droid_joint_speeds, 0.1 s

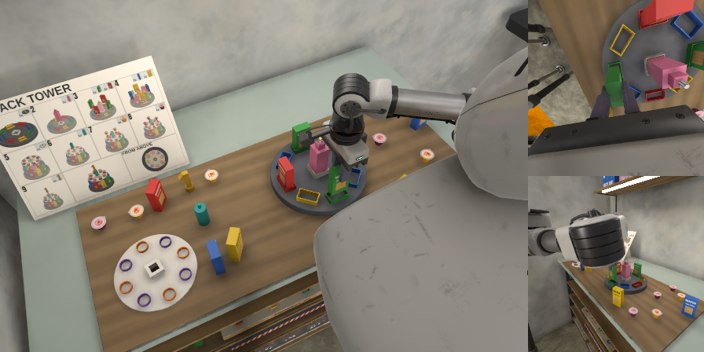R joints 81 95 -79 137 -78 94 -33, 554 -68 130, 0 0 -100, 100 0 0, 21. Torso joints 603. Base. Camera 82 297 862, 58 -22 -78, -42 -91 -6

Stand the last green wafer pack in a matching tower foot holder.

[-0.01, -0.02, -0.05, 0.00, -0.04, -0.02, 0.00, 0.85, 0.000, 0.000, 0.000, 0.00]
